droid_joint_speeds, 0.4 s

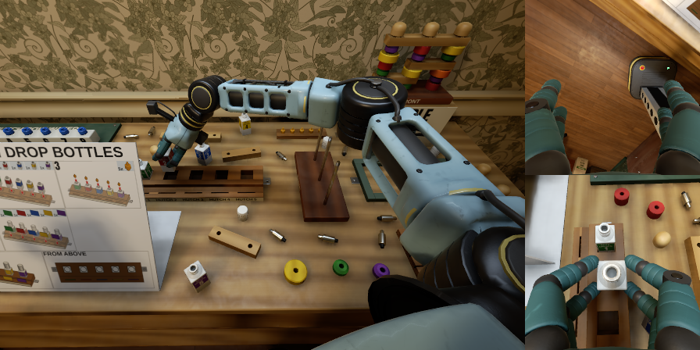R joints 89 32 -96 73 107 -46 66, 639 -55 98, 34 55 -77, 85 -52 0, 27, tips 19 -22 130, 19 21 131, -19 21 131, -19 -22 130. L joints 31 116 -13 119 -61 95 -70, 328 404 241, 0 0 -100, 0 -100 0, 112, tips 19 66 131, 19 -66 131, -19 -66 131, -19 66 131. Torso joints 679. Base. Head -30 48. Camera 121 -39 518, 58 -34 -74, -51 -86 0

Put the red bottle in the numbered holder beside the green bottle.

[0.00, 0.00, 0.00, 0.02, -0.01, 0.00, 0.02, 0.89, 0.000, 0.000, 0.000, 0.000, 0.000, 0.000, 0.000, 0.000, 0.000, 0.000, 0.000, 0.000, 0.01, 0.00, -0.01, 0.00, 0.00, 0.00, 0.00, 0.00, 0.000, 0.000, 0.000, 0.000, 0.000, 0.000, 0.000, 0.000, 0.000, 0.000, 0.000, 0.000, 0.000, 0.000, 0.000, 0.000, 0.00, 0.00]
